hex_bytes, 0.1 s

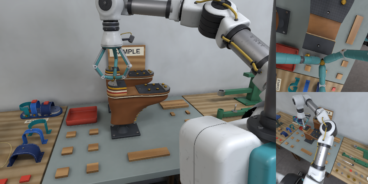R -95 238 672, 1 100 0, -3 0 -100, 9, tips 0 -10 167, 10 5 167, -9 6 167. Base. Camera 485, 0 38 93, 100 0 0

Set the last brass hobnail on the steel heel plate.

7FD805807800800800FFF800800800800800800800800800800800800
